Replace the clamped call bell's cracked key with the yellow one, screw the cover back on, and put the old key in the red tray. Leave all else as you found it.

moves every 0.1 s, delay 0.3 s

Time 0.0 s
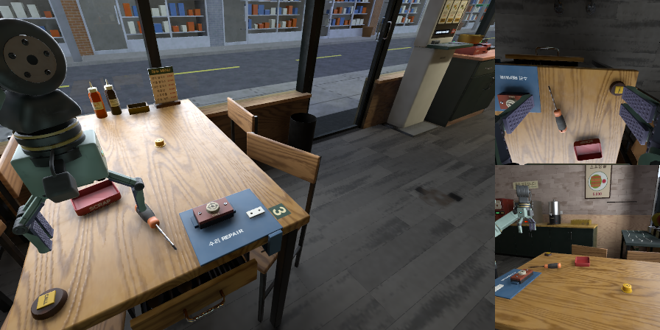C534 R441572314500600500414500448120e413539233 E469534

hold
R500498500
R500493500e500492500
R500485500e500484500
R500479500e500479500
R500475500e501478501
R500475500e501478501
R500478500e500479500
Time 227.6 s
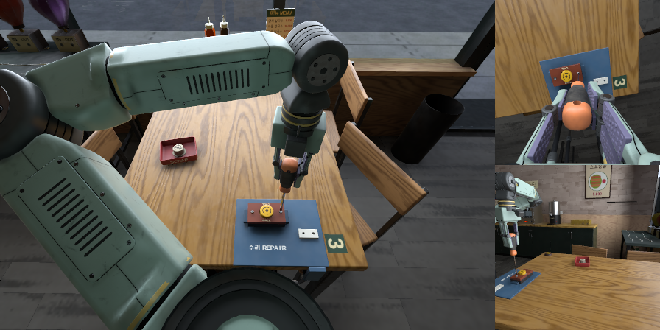C550 R522597326500600500600500500030e435543301 E500550

R500505499500465500500
R500502500500488500500
hold
hold
R499502500500524500500
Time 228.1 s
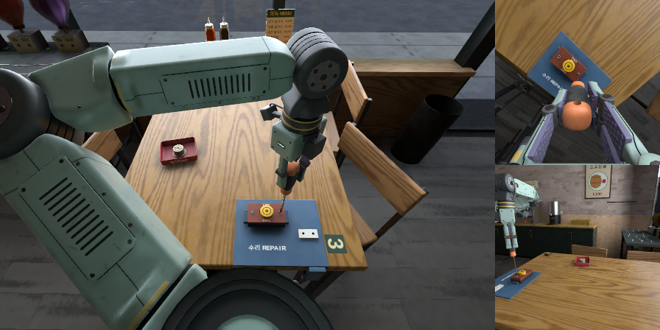C550 R522599326500600500574500567030e435544302 E500550

R499502500500548500500e499528513
R499502501500559500500
R499502501500559500500e501517508
R499502501500559500500e501508504
R499502501500559500500e500503501
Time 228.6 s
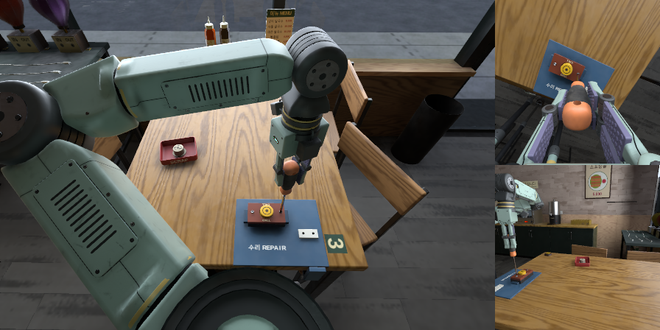C550 R522599326500600500596500529030e435549304 E500550

R500502501500558500500e501501501
R500502501500560501500e501502502
R500502501500559501500e501500501
R500502502500558500500e501499500
R500502501500558500500e501498500
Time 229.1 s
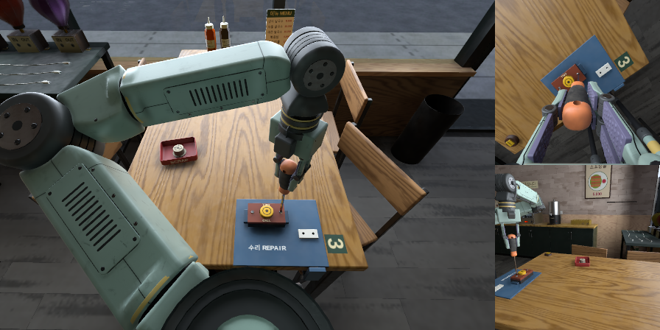C550 R522599327500600500570500428030e435554307 E500550

R501502501500560501500e501497501
R501502500501559501500e502502503
R501502500500559500500e501500501
R501502501500558500500e501503502
R501502500500559500500e501500501
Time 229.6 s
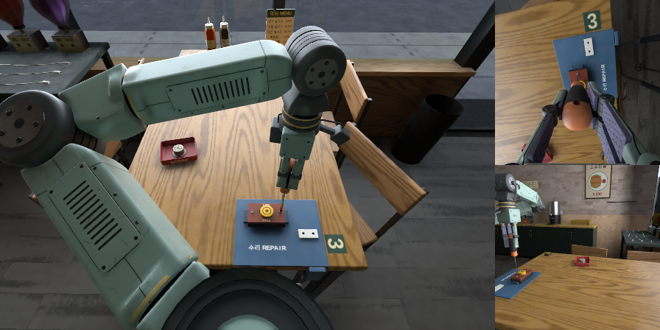C550 R523599327500600500459500409030e436554308 E500550

R501502500501559500500e500500500
R500502499501559500500e500501500
R500502499501560500500e500499499
R500502500500559500500e500505502
R500502499500560500500e500501500
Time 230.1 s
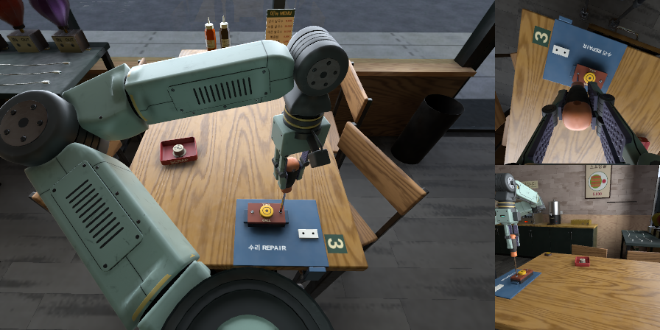C550 R523599327500600500400500494030e436554308 E500550

R500501499500556500500e500505502
R500498499500535500500
R500496500500509500500
R500496501500479500500
R500497501500455500500
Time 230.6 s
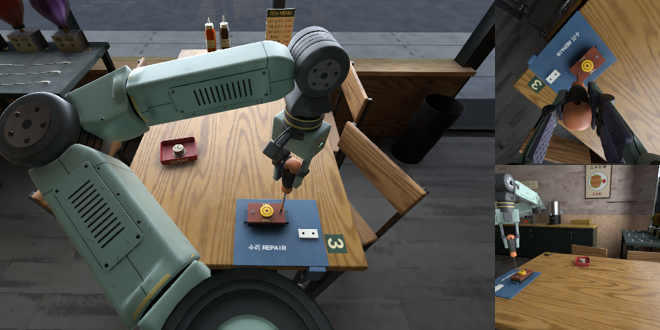C550 R523599326500600500435500576030e437556309 E500550

R500499501500444500500
R500500501500442499500e499477487
R499500501500443500500e499485491
R499500501500442500500e500492495
R499500501500442500500e499500499
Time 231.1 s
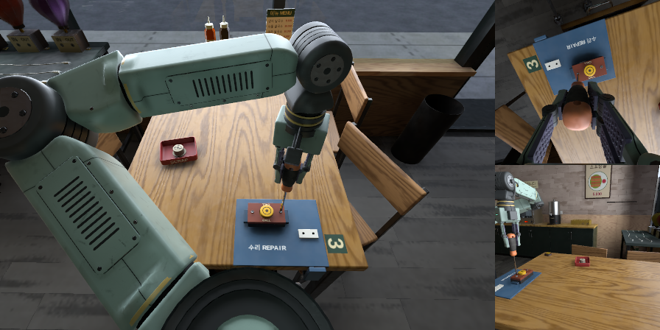C550 R523598327500600500402500521030e436548305 E500550

R499499501500441500500e499504501
R499500501500442500500e499498498
R499500500500441500500e500498498
R499500499500441500500e499500499
R499500500500441500500e498500498
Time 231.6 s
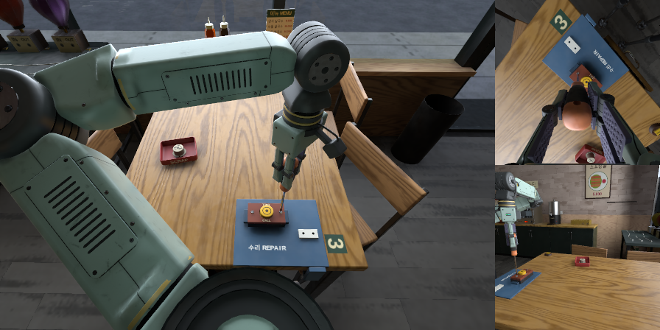C550 R523598327500600500436500423030e436544303 E500550

R499500500500442500500e499501499
R499500499500443500500e499504501
R499500499500441500500e500501500
R500500499500442500500e500500500
R500499498500442500500e500497498
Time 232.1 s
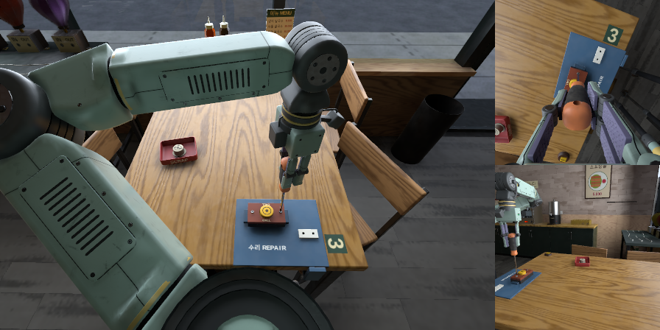C550 R522598327500600500539500408030e436544302 E500550

R500499499500442500500e501495497
R500500499500441500500e501499500
R500501499500441500500e501500501
R501503499500443500500e500504503
R501506499500450500500e500507504
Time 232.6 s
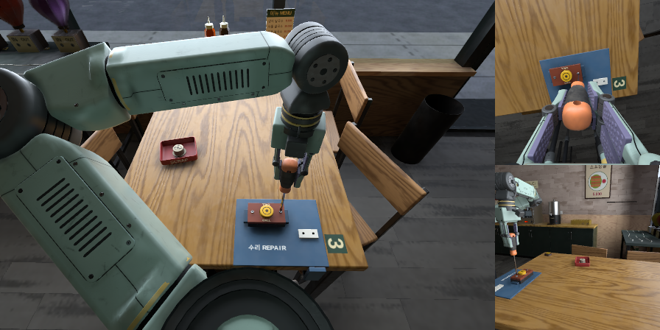C550 R522598326500600500600500504030e435543301 E500550

R500505500499491500500e499516508
R499502500500534500500e499526512
R499502501500554500500
R499502501500559500500e500516507
R499502501500559500500e500505502
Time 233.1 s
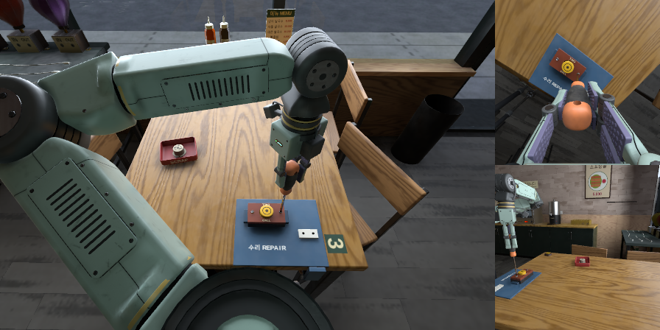C550 R522599326500600500586500551030e435547303 E500550

R499502501500559500500e500499499
R500502501500560501500e501502502
R500502501500560501500e501499501
R500502501500561501500e501501502
R500502501500559500500e501501501
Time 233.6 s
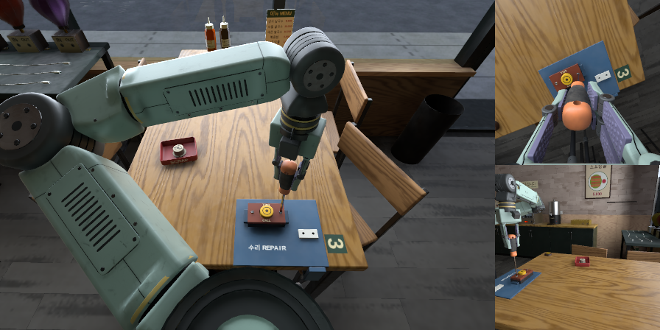C550 R522599327501600500586499449030e435554307 E500550

R500502501500559501500e500496499
R501502501500560501500e500499501
R501502501500560501500e500499501
R501502501500559500500e501502502
R501502500501559500500e501501501
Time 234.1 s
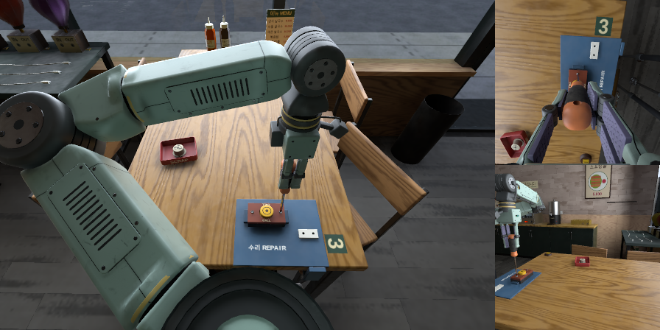C550 R522599327501600500493500400030e435554307 E500550

R501502500501559500500e501498500
R501502500501559500500e501501501
R501502500500560500500e499500500
R501502499500560500500e501503502
R500502499501559500500e500502500
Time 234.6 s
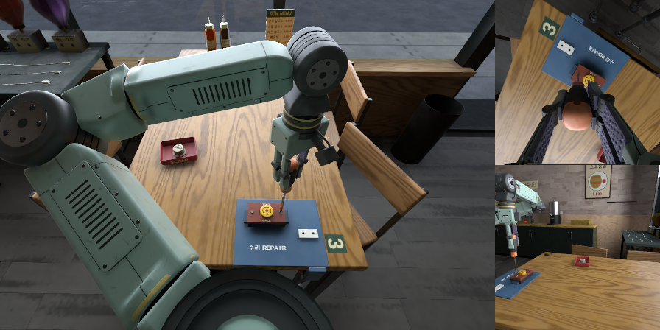C550 R523599327500600500408500460030e436554308 E500550

R500502499500559500500e499501500
R500502500500554500500e499501500
R500502500500534500500
R500502500500514500500
hold
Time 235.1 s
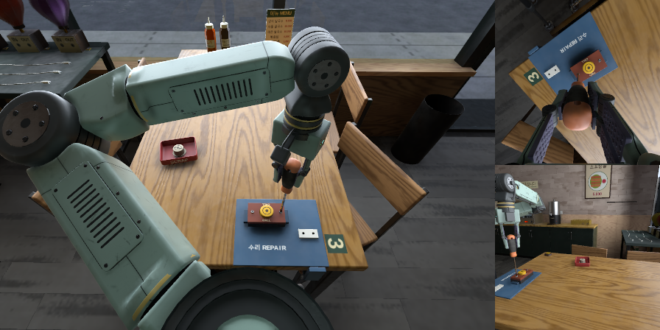C550 R523599327500600500422500563030e436555308 E500550

hold
R500498500
R500495500500497499500
R500496500500476499500e498484491
R500498501500454500500
R500499501500444500500
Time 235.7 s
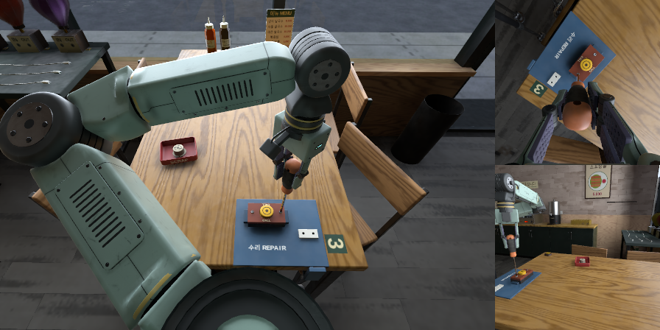C550 R523599326500600500437500578030e437555309 E500550

R499500502500442500500e500480489
R499500501500441500500e500489494
R500500501500441500500e500498499
R499500501500443500500e499504501
R499499501500442500500e499502500
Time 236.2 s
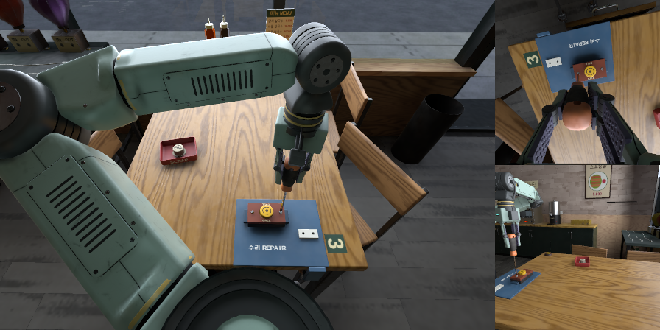C550 R523598327500600500400500499030e436543303 E500550

R499499501500441500500e499500499
R499500500500442500500e499503500
R499500500500442500500e499497497
R499500500500442500500e499496497
R499500499500443500500e499502500
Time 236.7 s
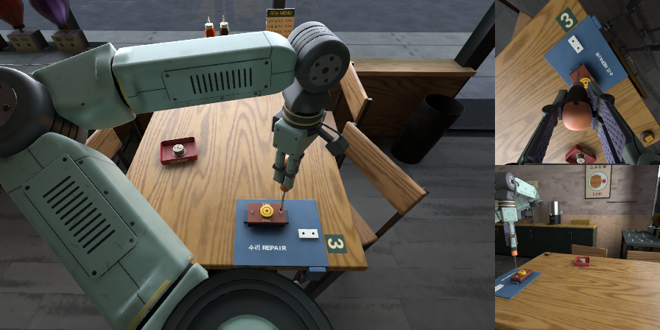C550 R523598327500600500455500411030e436544303 E500550

R499500499500442500500e499503500
R499500499500442500500e499500499
R499500499500442500500e499503501
R500500499500443500500e500497498
R501500499500441500500e501495498
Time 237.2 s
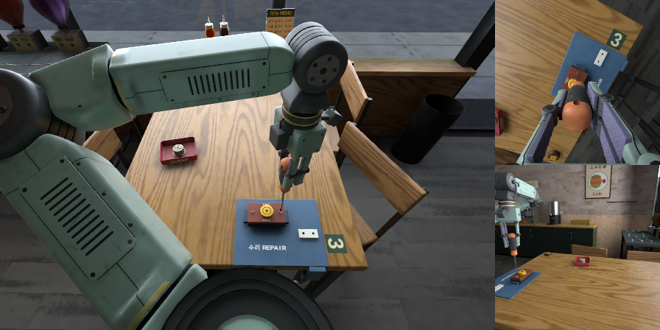C550 R522598327500600500549500413030e435544302 E500550

R500499498500442500500e500500500
R500500498500442500500e500501501
R501504499500441500500e500500501
R501506500500450500500e500508505
R500504500500490500500e499521510
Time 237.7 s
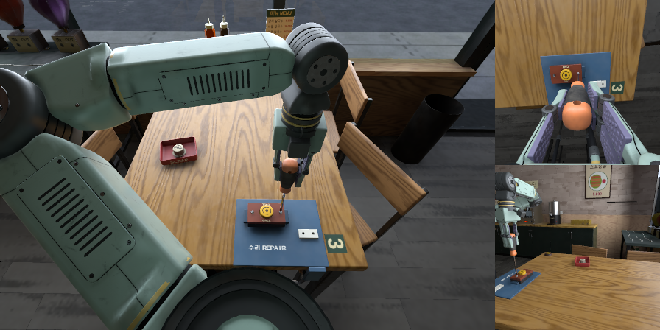C550 R522598326500600500600500503030e435543301 E500550

R499502500500530500500e499520509
R499502501500551500500
R499502501500555500500e501519509
R499502501500555500500e501509504
R499502501500556500500e500501500
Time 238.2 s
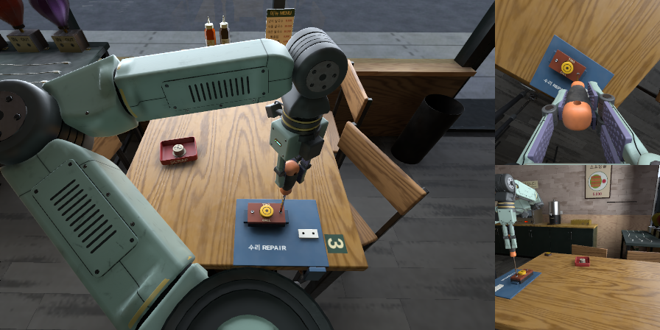C550 R522599326500600500590500544030e435549304 E500550

R500502501500555501500e501502502
R500502501500555501500e501502502
R500502502500556501500e501504503
R500502501500555500500e500498499
R500502501500556500500e500498499
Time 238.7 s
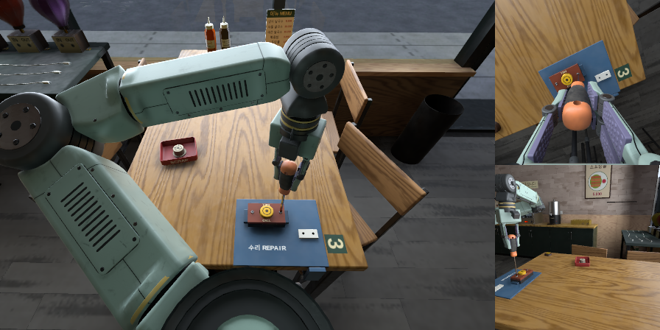C550 R522599327500600500585500447030e435554307 E500550

R500502501500556500500e501498500
R501502501500555501500e502503504
R501502500501556501500e502502503
R501502500501556500500e501497499
R500502500500557500500e500500500
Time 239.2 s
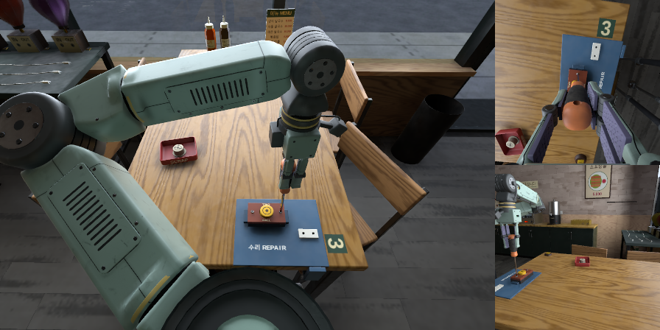C550 R522599327501600500500500400030e435554307 E500550

R501502500500555500500e500497499
R501502500500556500500e501502502
R501502500501556500500e501501501
R501502500501555500500e500501501
R500502499500556500500e499499499
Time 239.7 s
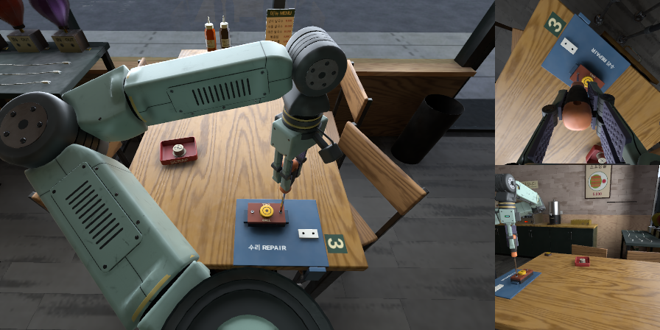C550 R523599327500600500415500448030e436554308 E500550

R500502499500556500500e499504501
R500502499500555500500e498503500
R500501499500553500500
R500498500500532500500e500507503
R500495500500509500500
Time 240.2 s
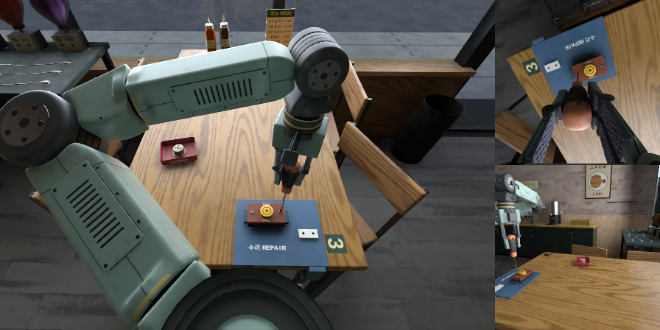C550 R523599327500600500411500545030e436555308 E500550

R500495500500478499500
R500498501501454500500
R500500502500444500500
R500500501500442500500e499477488
R499500501500441499500
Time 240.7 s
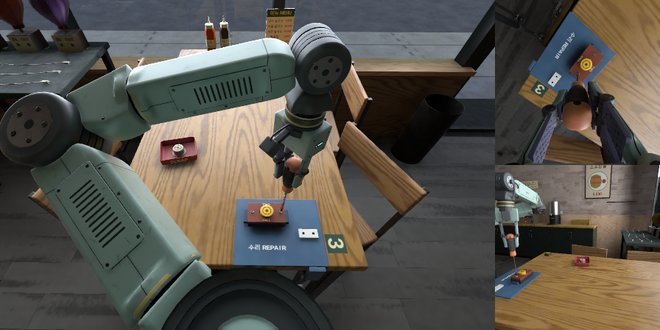C550 R523598326500600500432500573030e436554308 E500550

R500499501500442499500e499491494
R499499501500441500500e500502501
R499500501500442500500e500502501
R499500501500442500500e499499499
R499500500500441500500e499503501
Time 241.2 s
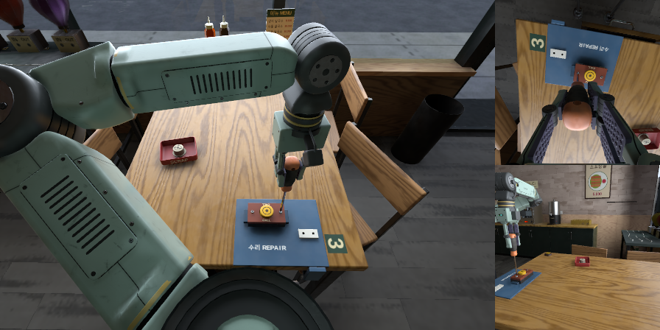C550 R523598327500600500406500465030e436544303 E500550

R499500500500441500500e499498498
R499500500500441500500e499497497
R499500499500442500500e499501499
R499500499500441500500e499502500
R499500499500442500500e499500499
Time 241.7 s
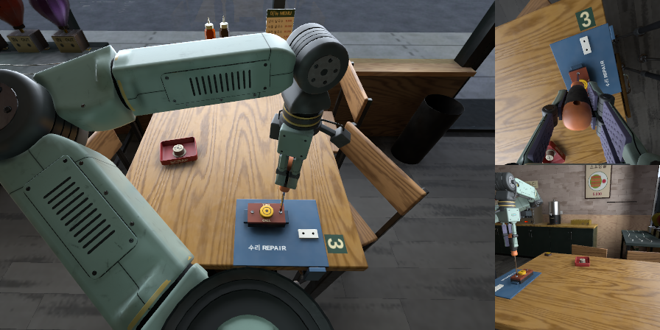C550 R523598327500600500478500402030e436544302 E500550

R499500499500442500500e499502500
R500500499500441500500e499503501
R500500499500442500500e500498499
R501500498500441500500e500497499
R501500498500441500500e500497499
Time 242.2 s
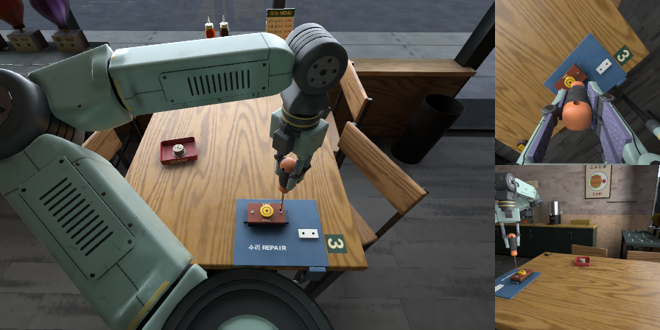C550 R522598327500600500577500436030e435544302 E500550

R501503499500442500500e500498499
R500506500500447500500e499507503
R500504500500466500500e499510505
hold
hold
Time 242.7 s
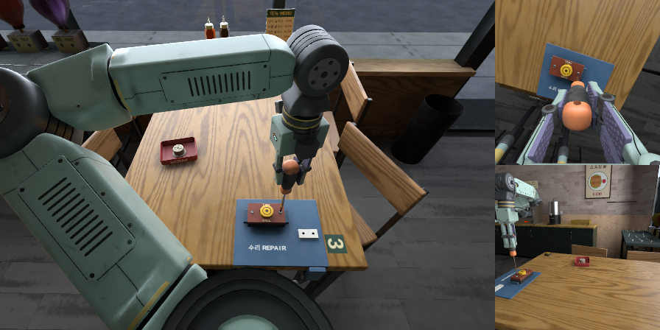C550 R522599326500600500588500548030e435544302 E500550

R500502500500500500500
hold
R500502500500504500500
R500502500500524500500
R499502501500546500500
